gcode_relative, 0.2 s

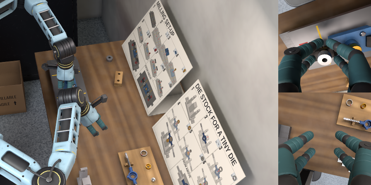R 463 -139 1036, 42 10 -90, 24 -97 1, 38, tips 19 -27 131, 19 27 131, -19 27 131, -19 -27 131. L 401 131 946, 0 0 -100, 30 95 0, 3, tips 19 10 131, 19 -10 131, -19 -26 131, -19 26 131. Base. Camera 224 -1083 2387, 24 60 -76, 96 -28 8

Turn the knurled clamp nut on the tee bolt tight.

T1 G91 G1 X0.0 Y0.0 Z0.0 A0.0 B0.0 C0.0 S38.1
T2 G91 G1 X-0.9 Y-2.5 Z0.6 A0.1 B0.1 C8.0 S2.9
